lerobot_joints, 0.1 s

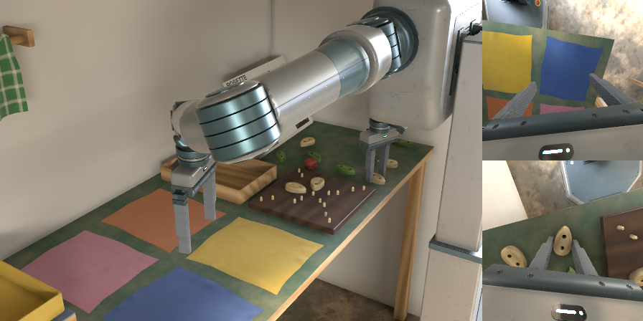R joints 39 70 -100 129 34 -61 99, 262 -360 15, 0 0 -100, 39 92 0, 44. L joints 73 93 -97 134 -106 72 -121, 336 472 222, 0 0 -100, -27 96 0, 128. Torso joints 884. Base. Camera -358 1290 890, 52 -74 -43, -82 -57 -2
{"right_j1.pos": 38.8, "right_j2.pos": 70.2, "right_j3.pos": -100.2, "right_j4.pos": 129.2, "right_j5.pos": 33.7, "right_j6.pos": -61.2, "right_j7.pos": 99.4, "right_grip.pos": 35, "left_j1.pos": 73.2, "left_j2.pos": 92.6, "left_j3.pos": -97.0, "left_j4.pos": 133.7, "left_j5.pos": -106.5, "left_j6.pos": 72.4, "left_j7.pos": -121.0, "left_grip.pos": 100, "t1.pos": 883.6, "forward.pos": 0.0, "left.pos": 0.0, "turn_left.pos": 0.0}

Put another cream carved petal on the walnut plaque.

{"right_j1.pos": 38.8, "right_j2.pos": 70.2, "right_j3.pos": -100.1, "right_j4.pos": 129.0, "right_j5.pos": 33.9, "right_j6.pos": -61.2, "right_j7.pos": 99.2, "right_grip.pos": 25, "left_j1.pos": 73.3, "left_j2.pos": 92.5, "left_j3.pos": -97.0, "left_j4.pos": 133.7, "left_j5.pos": -106.4, "left_j6.pos": 72.4, "left_j7.pos": -121.0, "left_grip.pos": 100, "t1.pos": 883.6, "forward.pos": 0.0, "left.pos": 0.0, "turn_left.pos": 0.0}
